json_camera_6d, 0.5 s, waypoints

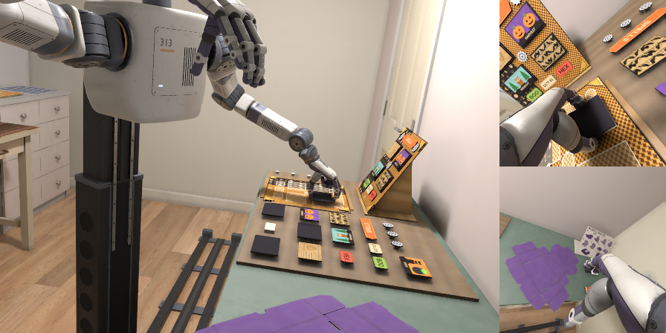R -36 -143 655, -10 96 26, 82 23 -52, 96, tips 15 -12 123, 21 106 124, 4 106 125, -13 107 122, -28 104 102. L 264 109 1556, -10 96 27, -99 -13 10, 67, tips 16 -5 124, 24 -86 125, 6 -88 125, -10 -41 65, -21 -39 58. Base. Camera 517, 10 -96 -26
{"right": {"position": [-0.036, -0.143, 0.655], "rotation": [0.564, -0.162, 0.809, 0.819, 0.232, -0.525], "gripper": 0.096, "thumb": [0.015, -0.012, 0.123], "index": [0.021, 0.106, 0.124], "middle": [0.004, 0.106, 0.125], "ring": [-0.013, 0.107, 0.122], "little": [-0.028, 0.104, 0.102]}, "left": {"position": [0.264, 0.109, 1.556], "rotation": [-0.129, 0.252, -0.959, -0.986, -0.131, 0.098], "gripper": 0.067, "thumb": [0.016, -0.005, 0.124], "index": [0.024, -0.086, 0.125], "middle": [0.006, -0.088, 0.125], "ring": [-0.010, -0.041, 0.065], "little": [-0.021, -0.039, 0.058]}, "base": [0.000, 0.000, 0.000]}

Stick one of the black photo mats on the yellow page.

{"right": {"position": [-0.036, -0.143, 0.655], "rotation": [0.565, -0.163, 0.809, 0.819, 0.231, -0.525], "gripper": 0.096, "thumb": [0.015, -0.012, 0.123], "index": [0.021, 0.106, 0.124], "middle": [0.004, 0.106, 0.125], "ring": [-0.013, 0.107, 0.122], "little": [-0.028, 0.104, 0.102]}, "left": {"position": [0.263, 0.110, 1.556], "rotation": [-0.129, 0.252, -0.959, -0.986, -0.131, 0.098], "gripper": 0.065, "thumb": [0.015, -0.007, 0.124], "index": [0.024, -0.085, 0.125], "middle": [0.006, -0.088, 0.125], "ring": [-0.010, -0.040, 0.065], "little": [-0.021, -0.039, 0.058]}, "base": [0.000, 0.000, 0.000]}
